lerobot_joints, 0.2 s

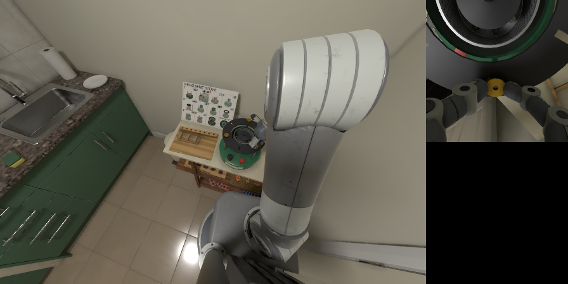R joints -47 19 -48 128 8 46 18, 466 21 1048, 2 -2 -100, 70 -71 3, 17, tips 0 -23 175, 30 119 162, 0 18 177, -30 119 162. Torso joints 853. Base. Camera 8 173 1709, 53 12 -84, 23 -97 0
{"j1.pos": -47.4, "j2.pos": 18.8, "j3.pos": -48.2, "j4.pos": 128.2, "j5.pos": 7.9, "j6.pos": 46.4, "j7.pos": 18.4, "grip.pos": 11, "thumb_x.pos": 0.0, "thumb_y.pos": -23.0, "thumb_z.pos": 174.9, "index_x.pos": 30.3, "index_y.pos": 119.2, "index_z.pos": 161.6, "middle_x.pos": 0.0, "middle_y.pos": 17.7, "middle_z.pos": 177.2, "ring_x.pos": -30.3, "ring_y.pos": 119.0, "ring_z.pos": 161.6, "t1.pos": 853.1, "forward.pos": 0.0, "left.pos": 0.0, "turn_left.pos": 0.0}

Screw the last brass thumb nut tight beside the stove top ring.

{"j1.pos": -47.3, "j2.pos": 18.9, "j3.pos": -48.1, "j4.pos": 128.1, "j5.pos": 8.0, "j6.pos": 46.4, "j7.pos": 18.3, "grip.pos": 0, "thumb_x.pos": 0.0, "thumb_y.pos": 2.5, "thumb_z.pos": 163.3, "index_x.pos": 30.3, "index_y.pos": 111.1, "index_z.pos": 167.6, "middle_x.pos": 0.0, "middle_y.pos": -19.5, "middle_z.pos": 156.5, "ring_x.pos": -30.3, "ring_y.pos": 111.0, "ring_z.pos": 167.6, "t1.pos": 853.1, "forward.pos": 0.0, "left.pos": 0.0, "turn_left.pos": 0.0}
